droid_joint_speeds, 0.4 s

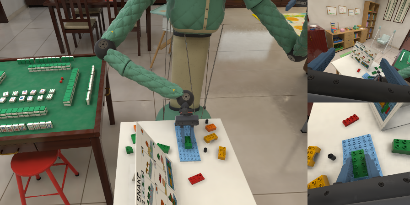R joints 55 32 -93 97 4 -59 -93, 815 -40 25, 76 10 -64, 12 -99 -1, 30. L joints 18 43 15 134 -106 63 -8, 658 346 602, 78 -61 -15, -63 -77 -11, 110. Torso joints 797. Camera 1581 -134 852, -78 -7 -62, -9 100 0

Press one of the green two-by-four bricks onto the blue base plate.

[-0.02, -0.01, 0.00, -0.03, -0.03, 0.02, 0.01, 0.81, 0.00, 0.00, 0.00, 0.00, 0.00, 0.00, 0.00, 0.00, 0.000]
